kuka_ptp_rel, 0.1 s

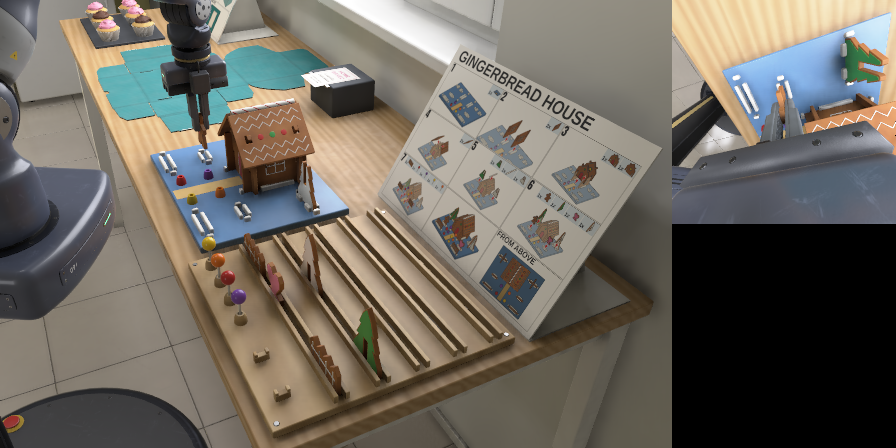R joints -67 45 91 0 44 126, 238 414 79, 0 0 -100, 86 51 0, 7. Torso joints 521. Base. Camera 578 -691 620, -6 82 -57, 100 8 1

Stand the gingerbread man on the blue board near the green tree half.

PTP_REL {A1 0.03, A2 0.81, A3 -0.07, A4 0.00, A5 -0.75, A6 -0.03}
GRIP(6.8)
